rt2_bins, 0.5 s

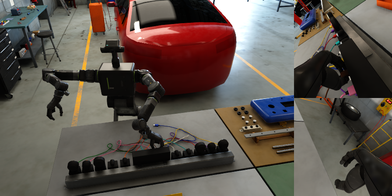R 441 -368 219, 10 9 -99, 76 -65 2, 44, tips 15 17 124, 23 76 125, 7 76 126, -10 41 66, -21 39 60. L 615 351 98, 15 1 -99, 23 -97 2, 12, tips 14 -33 124, 24 -60 125, 6 -61 125, -10 -43 56, -22 -41 51. Base. Camera 1664 400 1191, -83 -8 -55, -7 100 -3

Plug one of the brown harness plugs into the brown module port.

0 128 128 128 128 128 128 137 128 128 128 128 128 128 128 128 128 128 128 128 128 128 128 127 128 128 128 131 129 254 128 128 128 128 128 128 128 128 128 128 128 128 128 128 128 128 128 128
